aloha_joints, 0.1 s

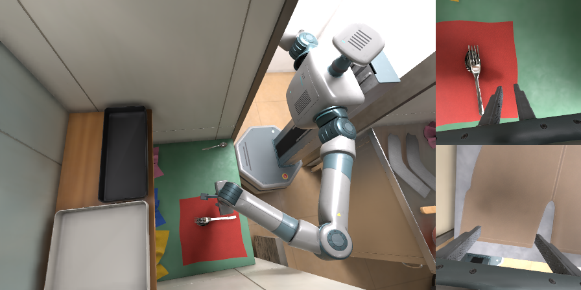R joints 93 51 -83 124 97 -96 74, 492 -239 930, 0 0 -100, 0 -100 0, 128. L joints 103 66 -108 107 96 -77 43, 562 407 862, 5 -10 -99, 6 -99 10, 26. Torso joints 614. Base. Camera 697 551 1850, -16 -38 -91, -98 14 12
[1.796, 1.157, -1.888, 1.867, 1.667, -1.338, 0.743, 0.21, 1.622, 0.888, -1.451, 2.170, 1.687, -1.684, 1.290, 1.00, 0.614, 0.000, 0.000, 0.000]

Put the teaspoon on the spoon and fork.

[1.780, 1.118, -1.872, 1.933, 1.704, -1.281, 0.858, 0.21, 1.619, 0.889, -1.453, 2.171, 1.682, -1.681, 1.290, 1.00, 0.616, 0.000, 0.000, 0.000]
